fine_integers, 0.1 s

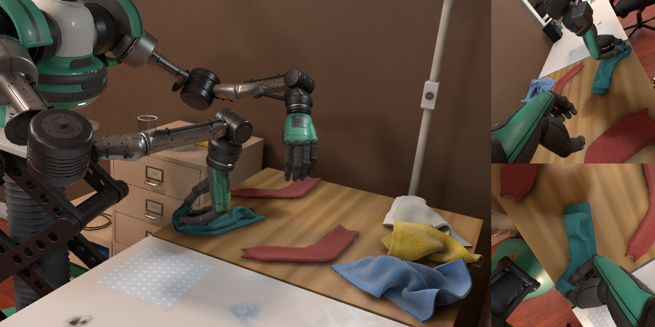R 408 -96 211, -78 -10 -62, 61 8 -79, 1, tips 16 37 125, 21 53 126, 4 52 127, -13 47 122, -28 49 109. L 586 113 263, 1 0 -100, -25 97 0, 42, tips 15 -18 124, 21 -75 125, 4 -75 126, -13 -76 122, -27 -78 109. Base. Camera 748 -1023 670, -22 92 -33, 97 25 7
40810,-9616,21147,-15860,-18049,8804,59,1560,3674,12539,2145,5292,12592,431,5175,12660,-1262,4725,12186,-2798,4893,10935,58610,11262,26258,-3870,31103,48,4186,1520,-1842,12433,2114,-7517,12542,375,-7539,12558,-1282,-7574,12174,-2729,-7764,10935,0,0,0

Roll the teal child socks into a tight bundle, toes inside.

40787,-9610,21151,-16184,-18386,8469,0,1509,3975,12388,2092,5449,12545,428,5479,12508,-1263,5518,12186,-2798,5562,10935,58603,11251,26264,-3869,31100,51,4194,1546,-1842,12434,2110,-7576,12539,377,-7546,12554,-1279,-7636,12173,-2733,-7827,10932,-6,2,-1
